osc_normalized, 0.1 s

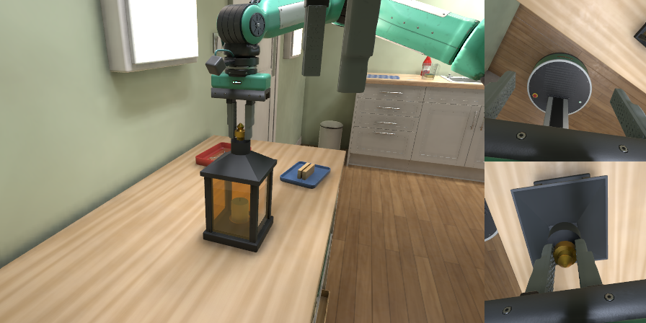R 639 -275 245, 0 0 -100, 92 -40 0, 23. L 576 51 403, 0 0 -100, 0 -100 0, 110. Camera 686 373 434, -7 -93 -37, -100 7 1

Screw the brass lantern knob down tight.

[0.000, 0.000, 0.000, 0.000, 0.000, 0.000, 0.34, 0.000, 0.000, 0.000, 0.000, 0.000, 0.000, -1.00]
